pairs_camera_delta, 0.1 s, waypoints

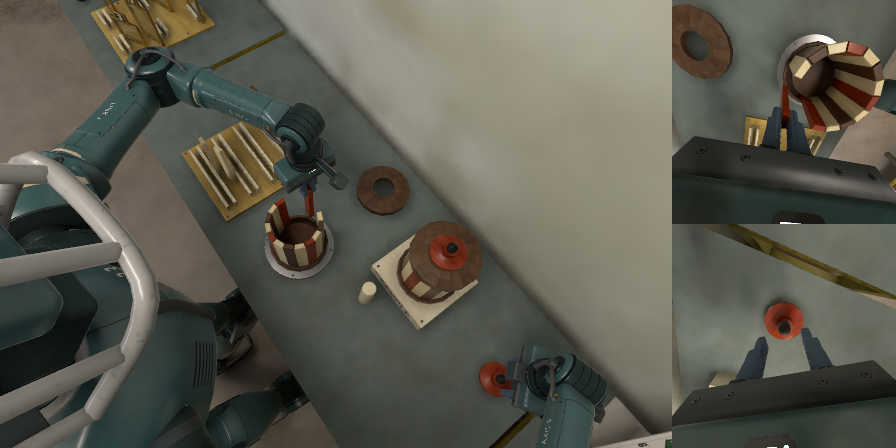R 353 313 741, -2 38 93, -36 86 -36, 47. L -61 -76 781, -3 38 93, -81 54 -24, 9. Base. Camera 871, 2 -38 -93

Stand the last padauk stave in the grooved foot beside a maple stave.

R: position x=+0 y=+0 z=-1 | L: position x=+15 y=+26 z=-5 rotation rx=+0.0 ry=+0.3 rz=-0.6 grip=-9 | base forward=+0 left=+0 turn_left=+0.0
